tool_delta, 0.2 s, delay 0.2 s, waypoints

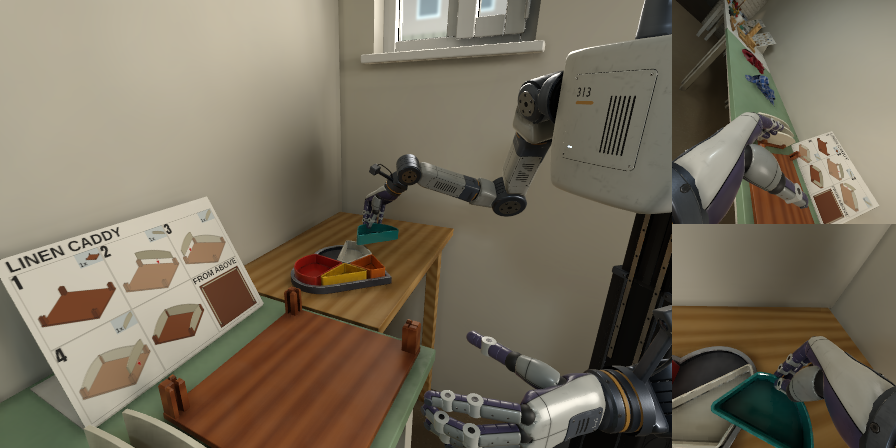R 95 398 1120, -28 94 -20, -43 6 90, 0, tips 15 41 125, 22 53 126, 5 53 125, -12 48 122, -28 49 109. L 131 296 336, -78 -1 63, 62 -8 78, 96, tips 15 12 123, 21 -106 124, 4 -106 125, -13 -107 122, -28 -104 102. Base. Camera 494, -1 33 94, 100 2 0

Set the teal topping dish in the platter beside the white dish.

R581504528519498448500t505540477i497476489m500491496r501495497l500500500 L500500500 B500500500
